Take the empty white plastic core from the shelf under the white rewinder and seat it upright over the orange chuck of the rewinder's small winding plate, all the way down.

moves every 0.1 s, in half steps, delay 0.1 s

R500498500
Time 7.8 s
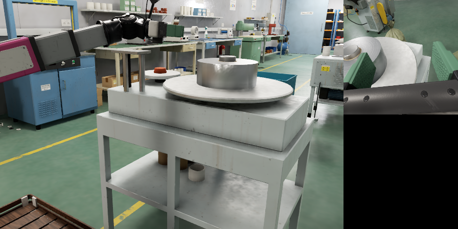C517 R508506523599507489489497401094e440508516

R496514499
R487538498500498500500
R475568498502496501500
R466592497502494501500
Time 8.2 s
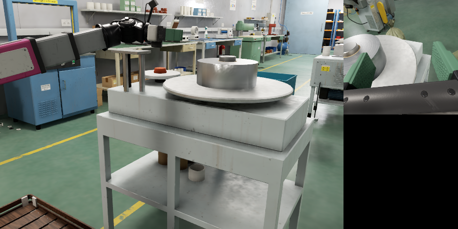C517 R506511522599507490490498401094e438511515

R462608496502494501500
R462614496501494503500
R462614496501494503500
R462612496501494503500
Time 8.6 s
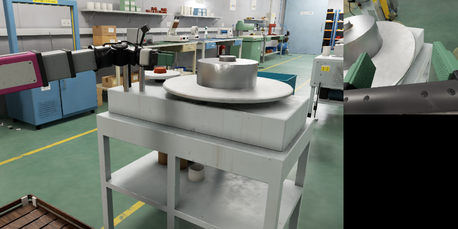C517 R499533522600508494494498400094e431529512

R462612496502494504500
R462612496501494506500
R462614496501494506500
R462614496501492503500
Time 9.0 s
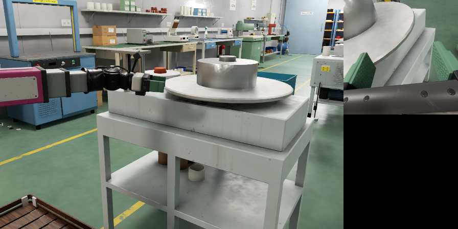C517 R491556521600510498498499400094e423548509

R463612497502492504500
R465612498501492506500
R465614498501494506500
R464616500501494506500
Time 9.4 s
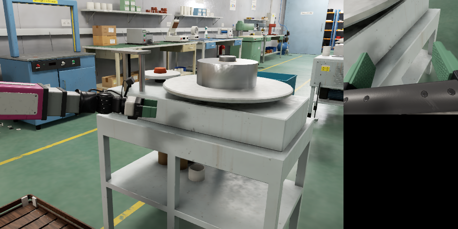C517 R484579520599512503503500400094e416566505

R467614502501494506500
R468614505501492506500
R470616509501492506500
R471616512501492506500
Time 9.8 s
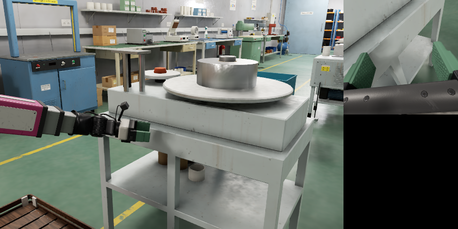C517 R477602520599514508508501400094e411585503

R476616515501492506500
R478616519501492506500
R486614529501492506500
R492610540502490504500
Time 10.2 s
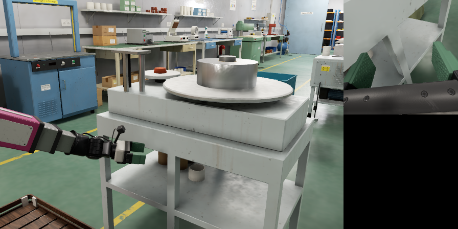C517 R472626524598516514514503401094e407604504

R503606553502490504500
R511600563503490502500
R519592573502490501500
R526586580502488501500
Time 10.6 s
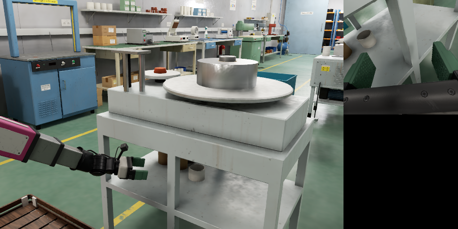C517 R473647535596517521520505402094e409623511

R534578586503488499500
R543570587503488499500
R548562590502488497500
R554552592501488496500
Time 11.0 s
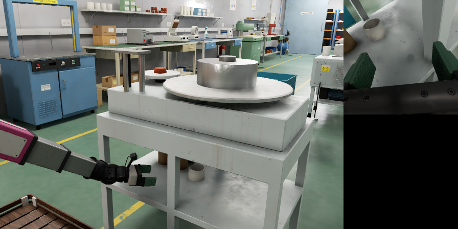C517 R480663552594516529528506404094e417639523

R563540593499488494500
R571528591498488496500
R577518590498486496500
R582506586498486496500
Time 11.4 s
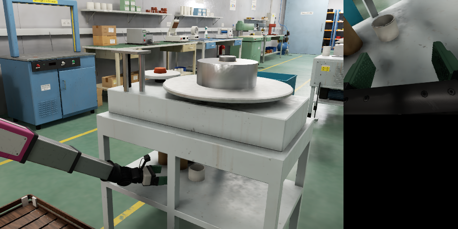C517 R494671570592513536536504407094e431650538

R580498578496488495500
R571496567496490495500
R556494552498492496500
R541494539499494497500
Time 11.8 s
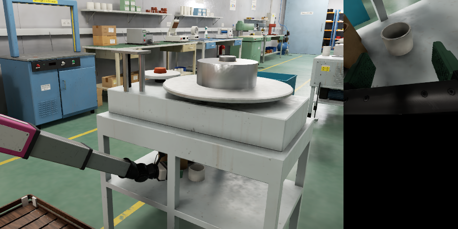C517 R509671586589511543543501410094e447653550

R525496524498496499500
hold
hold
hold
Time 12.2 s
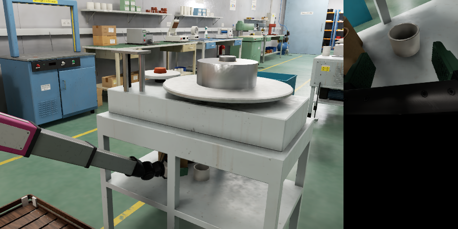C517 R513670590588511545546500411094e454653554

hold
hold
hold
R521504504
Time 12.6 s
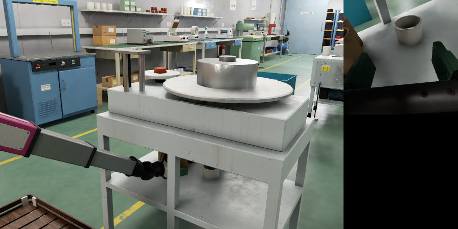C517 R513670590588511545546500411094e454653554

R544510510
R565516517501502498500
R572516522
R576516527500502500500
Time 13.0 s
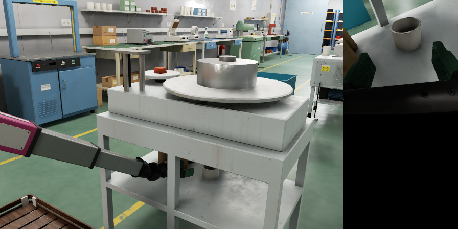C517 R523673592589510545545500411094e460655556

R575514528500502500500
R575514528
R574514530500502500500
R574512533
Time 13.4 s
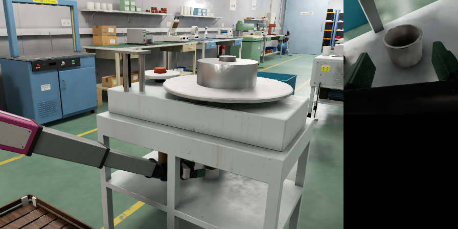C517 R538676598589510544544500410094e475659562

R571508533
R562504527
R546502521
R530500516
